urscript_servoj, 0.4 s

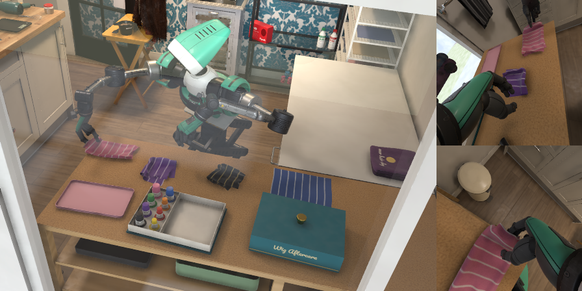R joints 112 28 -78 60 82 -101 96, 676 -163 832, -24 52 -82, 35 -74 -57, 26, tips 15 25 125, 24 66 125, 6 67 125, -10 40 66, -22 39 59. L joints 126 81 -81 126 97 -73 17, 491 227 920, 0 0 -100, -86 51 0, 19, tips 15 -30 124, 23 -63 125, 6 -64 125, -10 -40 66, -21 -39 59. Torso joints 88. Base. Camera 1626 1178 1993, -67 -46 -59, -60 79 7
servoj([1.9529, 0.4931, -1.3622, 1.0421, 1.4360, -1.7688, 1.6670]) # right
rq_move(186) # right
set_thumb([0.015, 0.025, 0.125]) # right
set_index([0.024, 0.066, 0.125]) # right
set_middle([0.006, 0.067, 0.125]) # right
set_ring([-0.010, 0.040, 0.066]) # right
set_little([-0.022, 0.039, 0.059]) # right
servoj([2.2043, 1.4104, -1.4069, 2.1942, 1.6882, -1.2706, 0.2960]) # left
rq_move(205) # left
set_thumb([0.015, -0.030, 0.124]) # left
set_index([0.023, -0.063, 0.125]) # left
set_middle([0.006, -0.064, 0.125]) # left
set_ring([-0.010, -0.040, 0.066]) # left
set_little([-0.021, -0.039, 0.059]) # left
set_torso([0.088])
set_base([0.000, 0.000, 0.0000])

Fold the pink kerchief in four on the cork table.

servoj([1.9545, 0.4958, -1.3742, 1.0557, 1.4141, -1.7672, 1.6734]) # right
rq_move(225) # right
set_thumb([0.015, 0.033, 0.125]) # right
set_index([0.024, 0.058, 0.125]) # right
set_middle([0.006, 0.058, 0.125]) # right
set_ring([-0.011, 0.040, 0.066]) # right
set_little([-0.021, 0.039, 0.059]) # right
set_index([0.024, -0.064, 0.125]) # left
set_little([-0.021, -0.040, 0.059]) # left
set_base([0.000, 0.000, 0.0001])
